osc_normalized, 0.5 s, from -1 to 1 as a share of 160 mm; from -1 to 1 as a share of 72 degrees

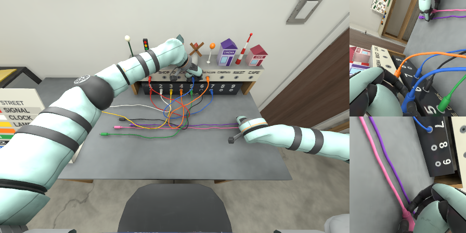R 430 -324 -1, 0 -42 -91, 100 -1 0, 5, tips 14 26 90, 15 52 90, 5 36 63. L 635 -92 118, 36 -1 -93, 1 100 0, 2, tips 16 -28 89, 15 -47 91, 6 -38 53. Base. Head 0 46. Camera 164 -2 502, 55 0 -83, 0 -100 0

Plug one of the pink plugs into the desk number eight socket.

[0.002, -0.001, -0.001, 0.000, 0.000, 0.000, 0.72, 0.005, -0.008, 0.008, -0.003, 0.013, 0.010, 0.000, 0.000, 0.000, 0.018, 0.003, -0.003, 0.000, 0.001, 0.003, 1.00, 0.000, 0.000, 0.000, 0.000, 0.000, 0.000, 0.000, 0.000, 0.000, 0.000, 0.000, 0.000, 0.000, 0.000]
